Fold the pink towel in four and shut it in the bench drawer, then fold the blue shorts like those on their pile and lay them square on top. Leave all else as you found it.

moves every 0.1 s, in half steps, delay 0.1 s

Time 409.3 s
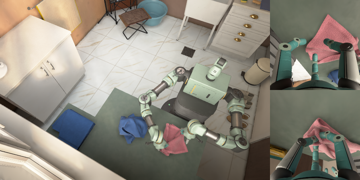C561 R552837310526596486547500588014t500505643i515511644m484513644e521788386 L601825326503600498465499406057t500536647i531482647m469482647e666771303

L536506471503520503500
L534506475503516503500
L529506479503514503500
L520502486
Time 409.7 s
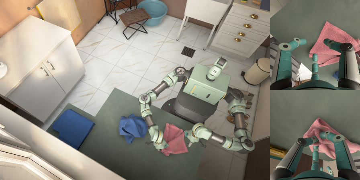C561 R552837310526596486547500588014t500505643i515511644m484513644e521788386 L607826321501600499455500411057t500536647i531482647m469482647e674772301

hold
L504498499500502500500
L501498502
hold
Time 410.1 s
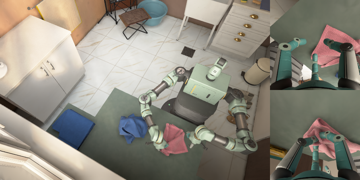C561 R552837310526596486547500588014t500505643i515511644m484513644e521788386 L608826320500600500452500412057t500536647i531482647m469482647e676772301

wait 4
L503498500
hold
hold
L501498502
hold
hold
L492498509t500499500i499500500m501501500
